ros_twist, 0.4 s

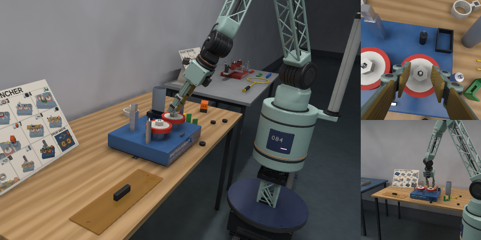R 526 -441 160, 1 -47 -88, -100 -1 0, 49. Base. Camera 1625 92 570, -85 -39 -36, -45 89 9

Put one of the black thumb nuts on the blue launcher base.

twist: {linear: {x: -0.001, y: 0.000, z: 0.132}, angular: {x: 0.00, y: 0.00, z: 0.00}}
gripper: {position: 0.049}
cmd_vel: {linear: {x: 0.000, y: 0.000}, angular: {z: 0.000}}
